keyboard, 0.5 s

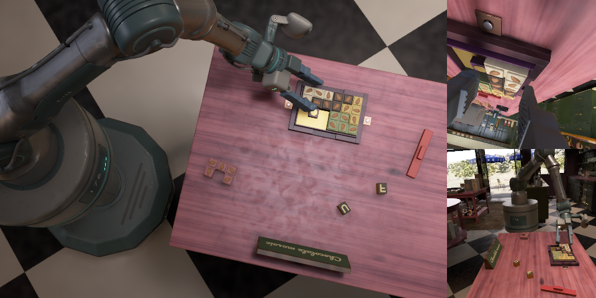R 220 1222 369, 77 62 -19, 23 1 97, 53. Base. Camera 1272, -1 99 17, 100 1 0

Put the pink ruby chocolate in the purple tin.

> a17 r10 s18 q6 x20
